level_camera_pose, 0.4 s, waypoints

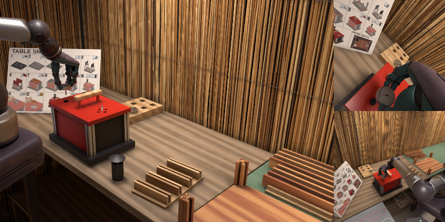R -359 424 1242, 0 100 0, 48 0 88, 32, tips 15 22 124, 24 70 125, 6 70 125, -10 43 56, -22 42 51. Base. Camera 654, 1 39 92, 100 -2 0
R410606561500600500548500588032t500500500i500500500m500500500r500500500l500500500 B500500500

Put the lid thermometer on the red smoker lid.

R410607560500600499548501588019t501517496i499492498m500492497 B501500500
